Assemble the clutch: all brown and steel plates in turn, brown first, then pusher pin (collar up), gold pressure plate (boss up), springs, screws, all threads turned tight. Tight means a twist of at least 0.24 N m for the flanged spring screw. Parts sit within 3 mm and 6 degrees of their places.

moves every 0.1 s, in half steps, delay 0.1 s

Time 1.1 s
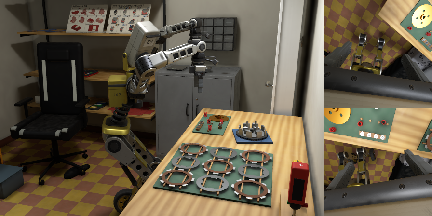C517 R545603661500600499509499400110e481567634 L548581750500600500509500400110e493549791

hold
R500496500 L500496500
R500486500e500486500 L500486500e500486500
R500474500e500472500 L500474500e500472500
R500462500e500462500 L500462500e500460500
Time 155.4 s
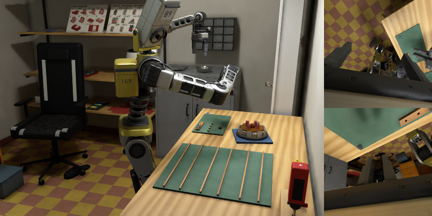C517 R566630695459584536435500424023e562595610 L555573754500600500547500412110e492539782

R497504537512532511500
R497506537513532510500
R498506540514534508503
R499510538514534508500
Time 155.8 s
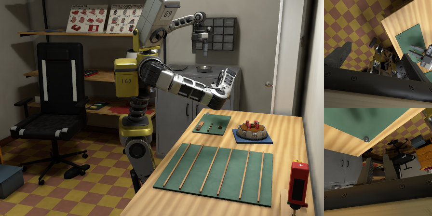C517 R565631703463577553418500443026e560600608 L555573754500600500547500412110e492539782

R499512538514532508500
R499520538514532508500
R499526538513532505503
R499540534514532503500
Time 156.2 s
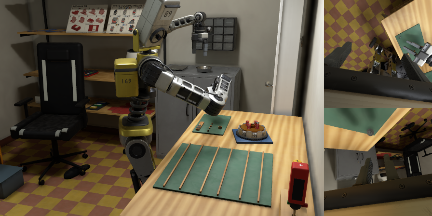C517 R565634712474569568407499464029e557607607 L555573754500600500547500412110e492539782

R499550530514528503500
R501552519508518502500
R501542510504508500500
R501524503
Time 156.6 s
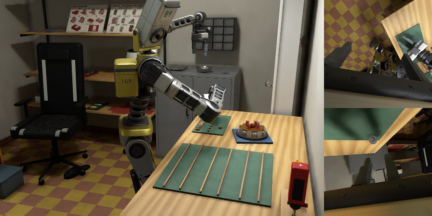C517 R565644717484563576402500480029e552615606 L555573754500600500547500412110e492539782

hold
hold
hold
R501506498500496500500
R501514498500490500500
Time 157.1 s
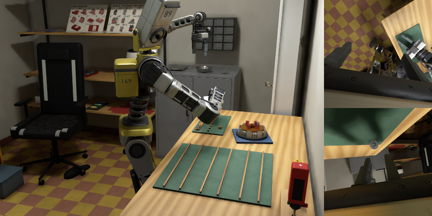C517 R565646717485562577402500481029e551616606 L555573754500600500547500412110e492539782

R499524497500488500500
R499528497500488500500
R501526498
R501522498
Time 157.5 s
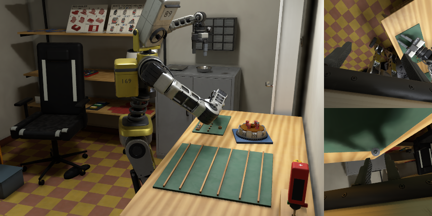C517 R565650717479562576404500473029e550617608 L555573754500600500547500412110e492539782

hold
R500506500
hold
R500500500500500500478
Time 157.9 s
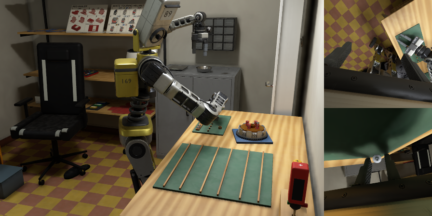C517 R565653716478562575404500472029e550618608 L555573754500600500547500412110e492539782

hold
hold
hold
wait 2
R500482500
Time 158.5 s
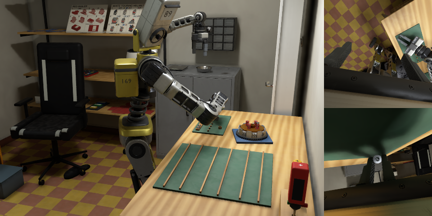C517 R565653716478562575404500472017e550618608 L555573754500600500547500412110e492539782

R501462498498500499500
R509436489494500499500
R517420475489500499500
R531422451484498496500
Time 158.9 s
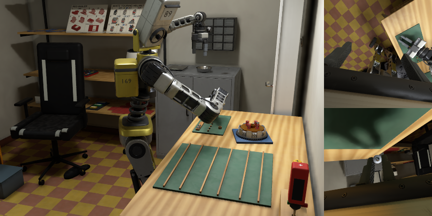C517 R565646715479564574404500472017e552614607 L555573754500600500547500412110e492539782

R542438430476498493500
R553458415468498491500
R557472408466498492500
R562486404465498489500
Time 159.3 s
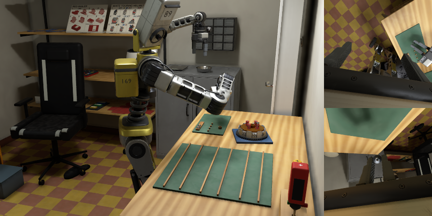C517 R574632702482576562404500472017e559602601 L555573754500600500547500412110e492539782

R564492401465498489500
R562498400465498489500
R562502400465498489500
R564506401463498488500
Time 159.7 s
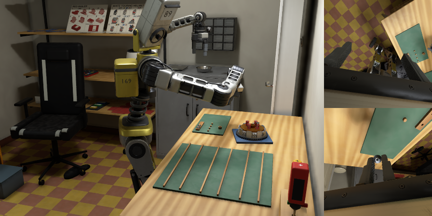C517 R587630681488590541405500470017e562591595 L555573754500600500547500412110e492539782

R564506401462498490500
R565504399463500488500
R563504398465500489500
R560506403466498487500
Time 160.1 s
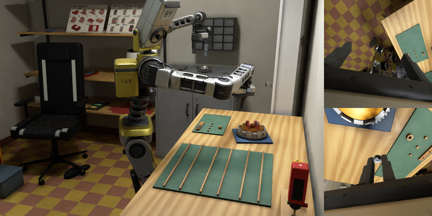C517 R601631659495599515405500469017e563584592 L555573754500600500547500412110e492539782

R556508410469498489500
R543512433474498492500
R528512456484500496500
R513508482493500496500
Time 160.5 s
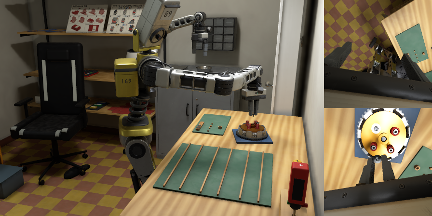C517 R613633641502600493405500468017e564580591 L555573754500600500547500412110e492539782

R504504493
hold
hold
hold
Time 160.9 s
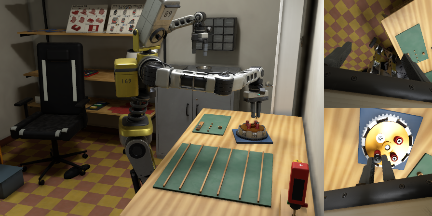C517 R614634638504599490405500468017e563580591 L555573754500600500547500412110e492539782

hold
R501508503
R501516503502500501500
R502516501
R500512500
R500512500
